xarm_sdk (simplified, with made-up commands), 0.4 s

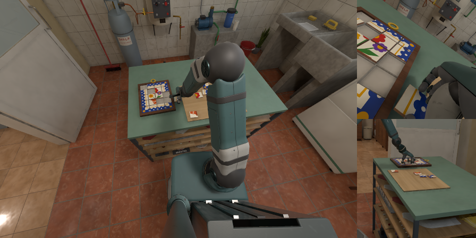R 573 171 40, -1 15 -99, 100 8 0, 29, tips 16 17 108, 16 78 108, 7 44 65. Base. Camera 7 172 723, 50 -1 -87, -2 -100 0
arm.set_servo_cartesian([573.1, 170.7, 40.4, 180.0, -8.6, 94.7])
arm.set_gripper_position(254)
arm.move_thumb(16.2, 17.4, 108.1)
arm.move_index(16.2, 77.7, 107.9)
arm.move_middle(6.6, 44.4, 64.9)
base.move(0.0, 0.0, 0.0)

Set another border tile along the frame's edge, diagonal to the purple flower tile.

arm.set_servo_cartesian([582.5, 239.6, 34.2, 180.1, -8.9, 100.8])
arm.set_gripper_position(125)
arm.move_thumb(16.7, 36.8, 101.6)
arm.move_index(19.2, 57.1, 99.9)
arm.move_middle(6.6, 44.4, 63.6)
